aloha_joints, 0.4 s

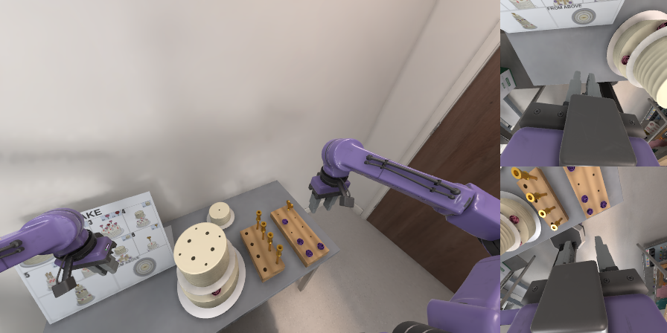R joints 110 77 81 121 -40 -120 85, 417 -315 380, 0 0 -100, -1 -100 0, 42. L joints 159 71 13 125 -55 -86 64, 402 339 298, 0 0 -100, 0 -100 0, 14. Torso joints 821. Base. Camera 133 -19 828, 76 -16 -63, -21 -98 0
[2.776, 1.241, 0.228, 2.175, -0.959, -1.506, 1.116, 0.15, 1.919, 1.350, 1.416, 2.107, -0.696, -2.092, 1.489, 0.45, 0.821, 0.000, 0.000, 0.000]

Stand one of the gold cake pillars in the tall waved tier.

[2.773, 1.241, 0.228, 2.175, -0.961, -1.504, 1.115, 0.15, 1.738, 1.086, 1.374, 1.997, -0.956, -1.805, 1.514, 0.45, 0.822, 0.000, 0.000, 0.000]
